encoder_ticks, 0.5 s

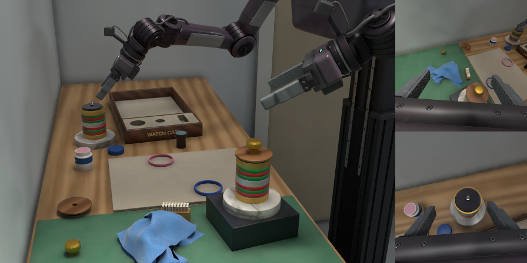R joints 14 27 -12 98 -21 -71 -122, 616 -305 168, 60 -23 -77, -37 -93 0, 92. L joints -20 47 44 122 -74 2 -123, 458 332 323, 67 -51 -54, -61 -79 -1, 110. Torso joints 821. Base. Camera 922 1054 587, -37 -85 -37, -91 40 0
2203,2356,1916,3166,1813,1235,662,92,1824,2581,2544,3440,1205,2074,653,110,821,0,0,2048

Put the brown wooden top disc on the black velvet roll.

2213,2356,1905,3157,1818,1234,662,92,1829,2587,2535,3426,1209,2076,647,110,821,14,19,2068
